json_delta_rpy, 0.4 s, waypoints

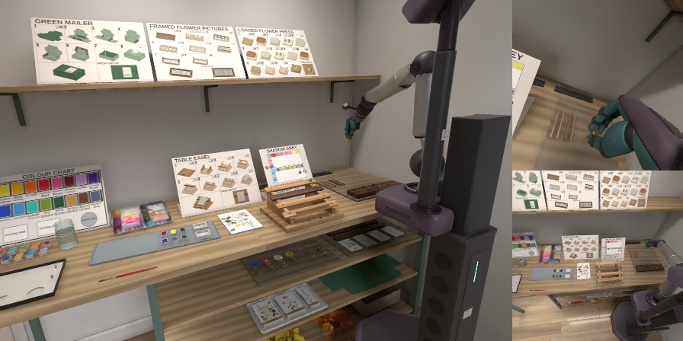R 551 -61 318, 12 5 -99, 95 -31 10, 4, tips 16 36 124, 24 53 125, 6 57 125, -10 43 56, -22 41 51. Base. Camera -626 992 580, 88 -38 -27, -40 -91 -4

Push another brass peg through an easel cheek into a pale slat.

{"arm": {"position": {"x": 13.4, "y": 41.0, "z": 0.5}, "rotation": {"roll": 1.2, "pitch": -1.6, "yaw": -4.0}, "grip": 0.00, "thumb": {"thumb_x": 0.2, "thumb_y": 11.2, "thumb_z": -3.2}, "index": {"index_x": -0.8, "index_y": -3.4, "index_z": -1.1}, "middle": {"middle_x": -0.2, "middle_y": -7.8, "middle_z": -3.6}, "ring": {"ring_x": -0.2, "ring_y": 0.3, "ring_z": -0.2}, "little": {"little_x": 0.7, "little_y": -0.9, "little_z": 0.7}}, "base": {"forward": 0.0, "left": 0.1, "turn_left": 0.0}}
